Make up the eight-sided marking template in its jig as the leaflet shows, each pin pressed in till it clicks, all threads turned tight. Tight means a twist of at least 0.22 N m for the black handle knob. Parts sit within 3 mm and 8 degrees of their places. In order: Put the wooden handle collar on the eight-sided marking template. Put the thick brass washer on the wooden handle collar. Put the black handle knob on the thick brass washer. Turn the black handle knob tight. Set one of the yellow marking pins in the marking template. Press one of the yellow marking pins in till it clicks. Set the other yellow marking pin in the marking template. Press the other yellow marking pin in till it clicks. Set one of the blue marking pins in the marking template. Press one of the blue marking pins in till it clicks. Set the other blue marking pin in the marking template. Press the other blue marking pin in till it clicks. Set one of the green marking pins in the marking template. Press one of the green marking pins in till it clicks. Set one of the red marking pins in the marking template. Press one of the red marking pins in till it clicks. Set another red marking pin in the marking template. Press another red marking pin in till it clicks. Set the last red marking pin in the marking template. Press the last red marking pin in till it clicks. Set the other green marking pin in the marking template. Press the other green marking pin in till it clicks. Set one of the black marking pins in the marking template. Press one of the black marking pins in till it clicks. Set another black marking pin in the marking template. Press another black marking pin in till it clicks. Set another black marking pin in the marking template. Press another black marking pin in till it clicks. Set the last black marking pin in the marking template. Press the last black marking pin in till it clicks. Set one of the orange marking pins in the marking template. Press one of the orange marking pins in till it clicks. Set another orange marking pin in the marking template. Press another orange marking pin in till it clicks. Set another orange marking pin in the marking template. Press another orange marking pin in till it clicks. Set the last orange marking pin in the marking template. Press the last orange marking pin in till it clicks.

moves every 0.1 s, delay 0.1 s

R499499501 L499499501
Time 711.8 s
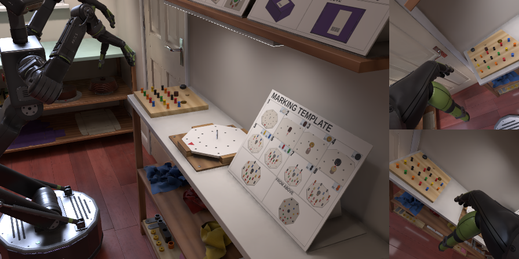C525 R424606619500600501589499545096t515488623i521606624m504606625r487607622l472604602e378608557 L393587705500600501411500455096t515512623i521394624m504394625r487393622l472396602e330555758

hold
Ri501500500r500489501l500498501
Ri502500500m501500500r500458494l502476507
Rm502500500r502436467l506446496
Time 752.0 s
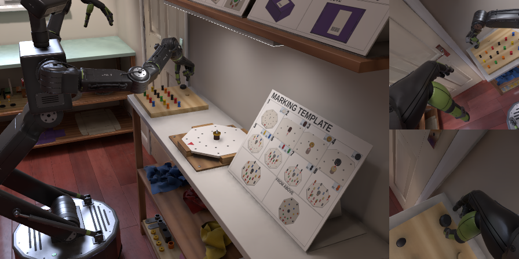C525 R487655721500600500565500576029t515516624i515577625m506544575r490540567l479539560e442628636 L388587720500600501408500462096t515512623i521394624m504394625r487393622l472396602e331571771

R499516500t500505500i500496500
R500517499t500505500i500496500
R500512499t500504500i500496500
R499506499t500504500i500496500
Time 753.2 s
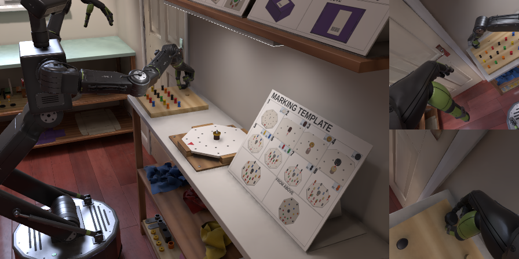C525 R487663722500600500565500576016t516525624i515569625m506544572r490540564l479539558e442631635 L388587720500600501408500462096t515512623i521394624m504394625r487393622l472396602e331571771

Ri502487497m500500497r500500497l501500497
R499497499m500500497r500500497
R499489499i501486497m500500497r500500497l500500498
R500481497m500500497r500500497l500500498
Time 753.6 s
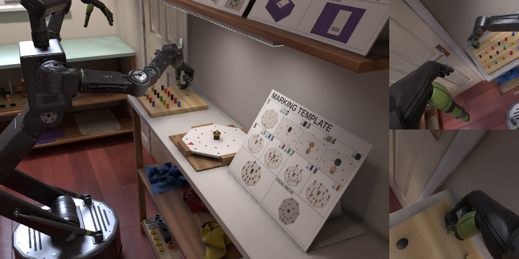C525 R487662722500600500565500576015t516526624i516569625m506544569r490540561l479539555e442631635 L388587720500600501408500462096t515512623i521394624m504394625r487393622l472396602e331571771

R502479489500501500500
R504482478500502500500m500500497r500501497l500501498
R508485463500504500500
R511488451500506500500
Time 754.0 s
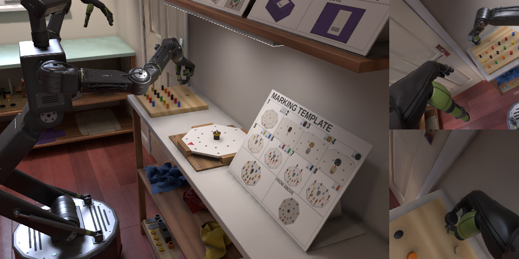C525 R488654716500600500566500575015t516526624i515569625m506544565r490540558l479540553e443628631 L388587720500600501408500462096t515512623i521394624m504394625r487393622l472396602e331571771

R513492445500507500500m500501498r500501499l500501499
R512495445500507501500e506504455
R512495445500508501500e504501456
R512495445500509500500t500514496r499501499l500501499
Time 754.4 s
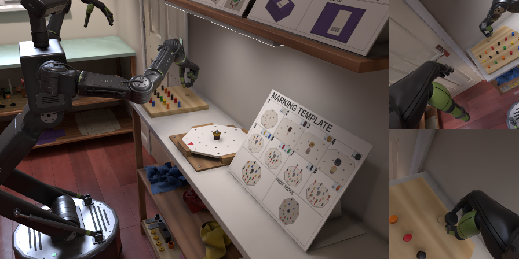C525 R493651693500600500574500568016t516526624i515569625m506545563r490541557l478541552e447630613 L388587720500600501408500462096t515512623i521394624m504394625r487393622l472396602e331571771

R512495445500510500500
R512496445499510501500
R513495445499510501500
R512496445500510500500
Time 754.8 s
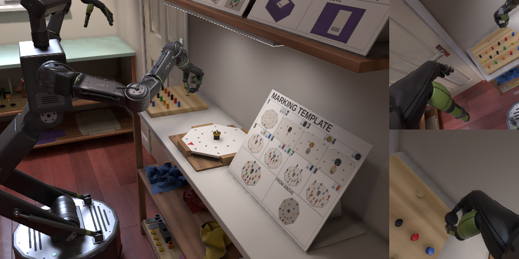C525 R499650669500600500583500556016t516526624i515569625m506545563r490542556l478542551e447631595 L388587720500600501408500462096t515512623i521394624m504394625r487393622l472396602e331571771

R512496445500510500500
R512495445500511500500e490496465
R512495445499511500500e489494467
R512495445499511500500e488495469
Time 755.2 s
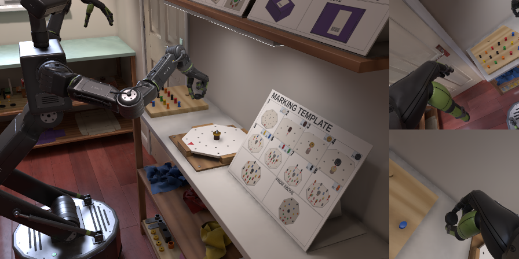C525 R504648645500600500591500542016t516526624i515569625m506545563r490542556l478542551e443631579 L388587720500600501408500462096t515512623i521394624m504394625r487393622l472396602e331571771

R512496446500510500500
R512495446500510500500
R512495446499510500500
R512495445499510500500
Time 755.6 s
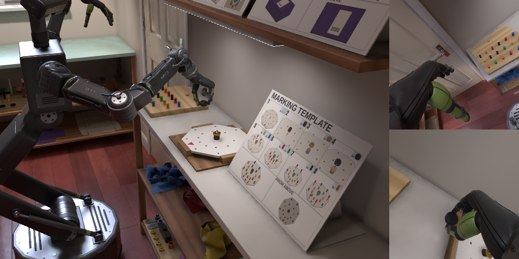C525 R510646621500600500596500528016t516526624i515569625m506545563r490542556l478542551e438629567 L388587720500600501408500462096t515512623i521394624m504394625r487393622l472396602e331571771

R512495446500509500500
R512495446500509500500
R511496446499508500500t499513497r500501500
R511497446499507500500
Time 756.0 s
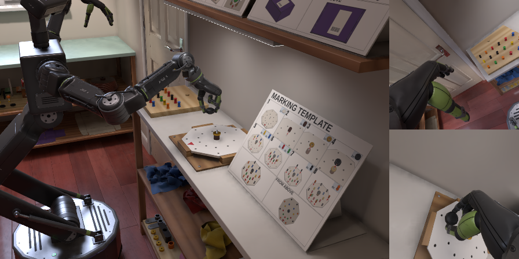C525 R515645598500600500599500514016t516526624i515569625m506545563r490542556l478542551e433627559 L388587719500600501408500462096t515512623i521394624m504394625r487393622l472396602e331571771

R511499450500506499500e492492488
R510501457500505499500
R506505470
R502508484499501500500
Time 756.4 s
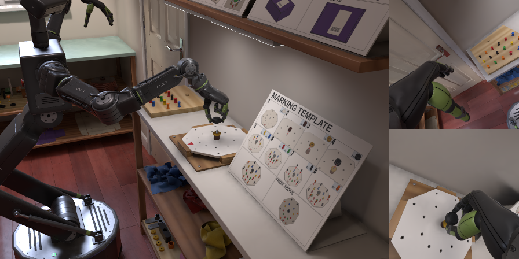C525 R520646577500600500600500506016t514526624i515569625m506545563r490543556l478542551e429625554 L388587719500600501408500462096t515512623i521394624m504394625r487393622l472396602e331571771

R500506494
R499503499
R499500501
hold
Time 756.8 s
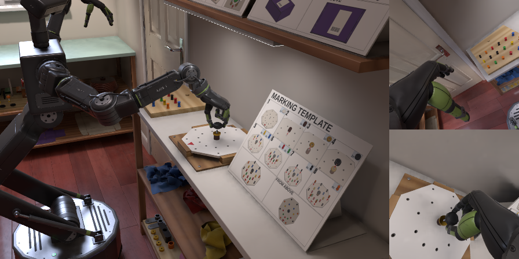C525 R520649574500600499600500506016t514526624i515569625m506545563r490543556l478542551e428625553 L388587720500600501408500462096t515512623i521394624m504394625r487393622l472396602e331571771

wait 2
Rt502513497
R499498503
R498498504
hold
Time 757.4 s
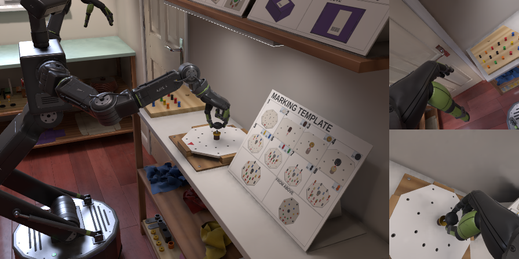C525 R521649575500600500600500506016t515526624i515569625m506545563r490543556l478542551e428625553 L388587719500600501408500462096t515512623i521394624m504394625r487393622l472396602e331571771

hold
R499500500
R499501500
R499502500
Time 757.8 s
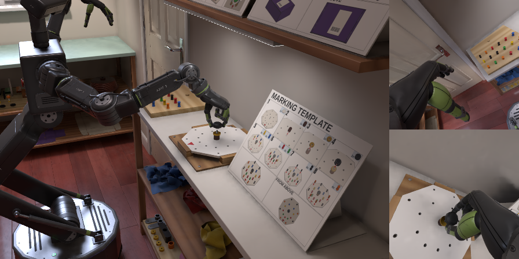C525 R520649575500600499600500506016t515526624i515569625m506545563r490543556l478542551e428625553 L388587719500600501408500462096t515512623i521394624m504394625r487393622l472396602e331571771

R499502501
R498501501
R498500501
hold
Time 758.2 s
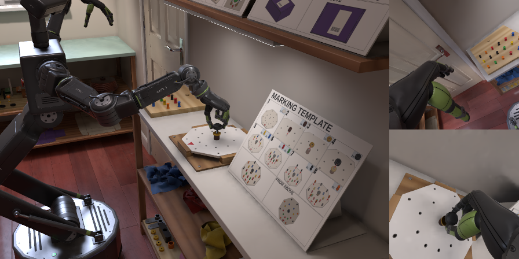C525 R520650575500600499600500506016t515526624i515569625m506545563r490543556l478542551e428626552 L388587719500600501408500462096t515512623i521394624m504394625r487393622l472396602e331571771

R499498501501500500500
hold
hold
hold
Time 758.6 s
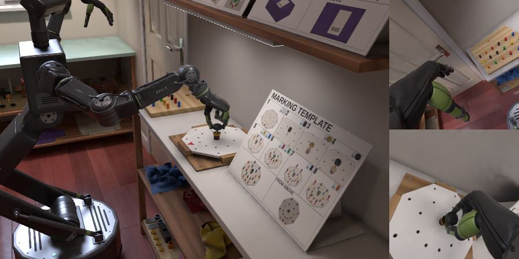C525 R520650575500600500600500506016t515526624i515569625m506545563r490543556l478542551e428626552 L388587719500600501408500462096t515512623i521394624m504394625r487393622l472396602e331571771

R499499501
R499500501
R499501501
R499502500
R499503500
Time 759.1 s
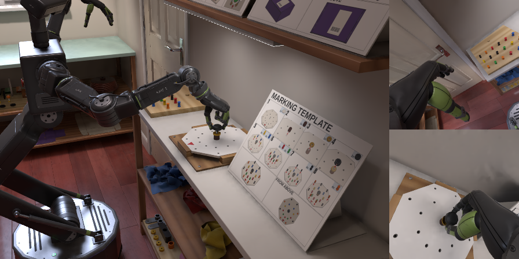C525 R520651575500600500600500506016t515526624i515569625m506545563r490543556l478542551e428626552 L388587719500600501408500462096t515512623i521394624m504394625r487393622l472396602e331571771

R499503501
R499502501t499513497
R499501500
R498501500
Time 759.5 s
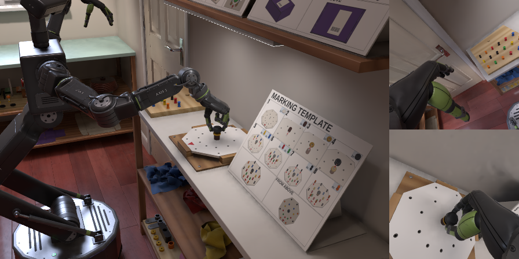C525 R520653575500600500600500506016t515525624i515568625m506545563r490543556l478542551e427627552 L388587719500600501408500462096t515512623i521394624m504394625r487393622l472396602e331571771

R498502500
R499499500
hold
hold
